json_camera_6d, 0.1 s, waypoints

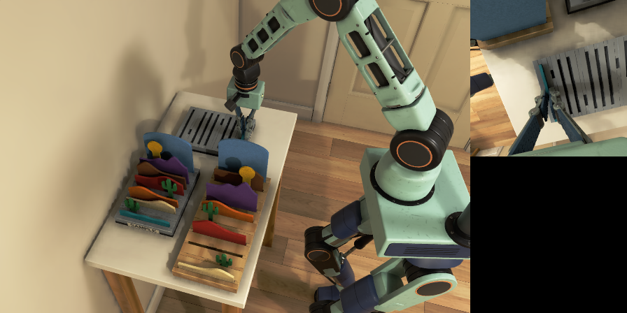R 28 -78 1354, -1 66 75, -96 -21 17, 5. Base. Camera 1823, 0 -65 -76
{"arm": {"position": [0.028, -0.078, 1.354], "rotation": [-0.275, 0.717, -0.641, -0.961, -0.213, 0.174], "gripper": 0.005}, "base": [0.000, 0.000, 0.000]}

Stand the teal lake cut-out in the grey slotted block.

{"arm": {"position": [0.028, -0.077, 1.354], "rotation": [-0.275, 0.719, -0.639, -0.961, -0.213, 0.174], "gripper": 0.019}, "base": [0.000, 0.000, 0.000]}
